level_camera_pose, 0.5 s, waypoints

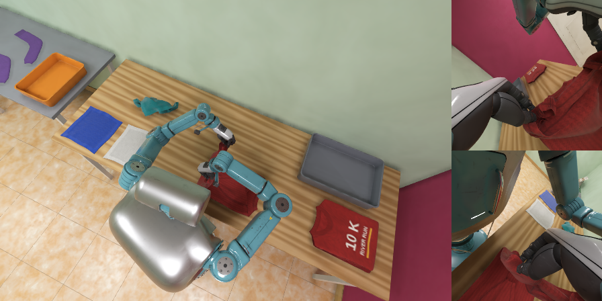R 3 1050 366, 23 97 -12, -87 26 43, 2, tips 15 35 125, 21 52 126, 3 52 125. L 93 1038 544, 23 97 -12, -87 26 43, 0, tips 15 -37 125, 22 -51 126, 4 -52 126. Base. Camera 1296, 7 90 44, 100 -8 0
R501762342523597488413526543002t500500500i500500500m500500500 L523759386523597488413526543000t500500500i500500500m500500500 B500500500

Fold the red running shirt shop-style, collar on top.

R492762346523597488413526543000t504532486i499479490m502490495 L515759390523597488413526543000t504467485i497519491m500510495 B509466500
